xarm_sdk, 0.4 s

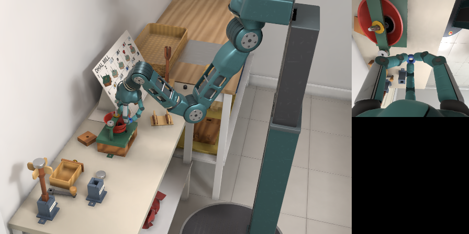R 463 141 188, 0 0 -100, -89 46 0, 16, tips 0 -15 152, 15 9 152, -14 8 152. Base. Camera -31 1494 1229, 18 -79 -58, -97 -25 4
arm.set_servo_cartesian([463.5, 141.4, 188.4, 179.9, 0.2, -117.3])
arm.set_gripper_position(90)
arm.move_thumb(0.0, -14.8, 151.7)
arm.move_index(14.9, 8.6, 151.7)
arm.move_middle(-14.1, 8.1, 151.8)
base.move(0.0, 0.0, 0.0)

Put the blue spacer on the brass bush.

arm.set_servo_cartesian([528.8, 88.4, 217.2, 180.1, 0.0, -120.1])
arm.set_gripper_position(4)
arm.move_thumb(0.0, -1.4, 144.8)
arm.move_index(-2.3, -1.4, 141.6)
arm.move_middle(3.0, -1.4, 141.7)
